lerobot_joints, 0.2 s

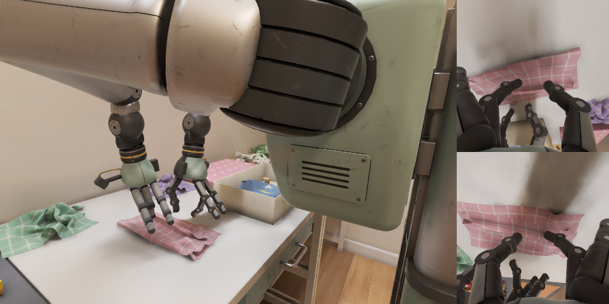R joints 110 20 -118 118 -53 7 -9, 431 -25 57, -1 17 -99, -97 -25 -4, 36, tips 0 -27 145, 23 103 129, 0 26 147, -23 100 131. L joints 101 28 -107 107 -65 10 -30, 488 61 62, -4 -19 -98, 95 -32 3, 36, tips 0 28 145, 23 -102 129, 0 -26 147, -23 -103 129. Torso joints 649. Base. Camera -17 461 352, 54 -82 -19, -83 -55 5
{"right_j1.pos": 110.3, "right_j2.pos": 20.5, "right_j3.pos": -118.2, "right_j4.pos": 117.6, "right_j5.pos": -53.4, "right_j6.pos": 6.9, "right_j7.pos": -9.2, "right_grip.pos": 28, "right_thumb_x.pos": 0.0, "right_thumb_y.pos": -27.5, "right_thumb_z.pos": 144.9, "right_index_x.pos": 23.0, "right_index_y.pos": 102.6, "right_index_z.pos": 129.1, "right_middle_x.pos": 0.0, "right_middle_y.pos": 26.0, "right_middle_z.pos": 146.5, "right_ring_x.pos": -23.0, "right_ring_y.pos": 100.4, "right_ring_z.pos": 131.2, "left_j1.pos": 100.9, "left_j2.pos": 28.2, "left_j3.pos": -107.3, "left_j4.pos": 106.5, "left_j5.pos": -65.5, "left_j6.pos": 9.7, "left_j7.pos": -30.1, "left_grip.pos": 28, "left_thumb_x.pos": 0.0, "left_thumb_y.pos": 27.5, "left_thumb_z.pos": 144.8, "left_index_x.pos": 23.0, "left_index_y.pos": -102.3, "left_index_z.pos": 129.1, "left_middle_x.pos": 0.0, "left_middle_y.pos": -25.8, "left_middle_z.pos": 146.6, "left_ring_x.pos": -23.0, "left_ring_y.pos": -102.7, "left_ring_z.pos": 128.8, "t1.pos": 648.6, "forward.pos": 0.0, "left.pos": 0.0, "turn_left.pos": 0.0}

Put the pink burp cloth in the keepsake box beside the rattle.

{"right_j1.pos": 109.7, "right_j2.pos": 21.0, "right_j3.pos": -117.8, "right_j4.pos": 116.3, "right_j5.pos": -53.3, "right_j6.pos": 7.2, "right_j7.pos": -6.6, "right_grip.pos": 28, "right_thumb_x.pos": 0.0, "right_thumb_y.pos": -27.6, "right_thumb_z.pos": 144.8, "right_index_x.pos": 23.0, "right_index_y.pos": 102.7, "right_index_z.pos": 129.0, "right_middle_x.pos": 0.0, "right_middle_y.pos": 25.9, "right_middle_z.pos": 146.4, "right_ring_x.pos": -23.0, "right_ring_y.pos": 103.4, "right_ring_z.pos": 128.2, "left_j1.pos": 101.0, "left_j2.pos": 29.6, "left_j3.pos": -107.6, "left_j4.pos": 108.8, "left_j5.pos": -64.4, "left_j6.pos": 8.9, "left_j7.pos": -23.7, "left_grip.pos": 29, "left_thumb_x.pos": 0.0, "left_thumb_y.pos": 27.7, "left_thumb_z.pos": 144.7, "left_index_x.pos": 23.0, "left_index_y.pos": -102.6, "left_index_z.pos": 128.9, "left_middle_x.pos": 0.0, "left_middle_y.pos": -25.8, "left_middle_z.pos": 146.6, "left_ring_x.pos": -23.0, "left_ring_y.pos": -102.6, "left_ring_z.pos": 128.9, "t1.pos": 648.3, "forward.pos": 0.1, "left.pos": 0.1, "turn_left.pos": 0.0}
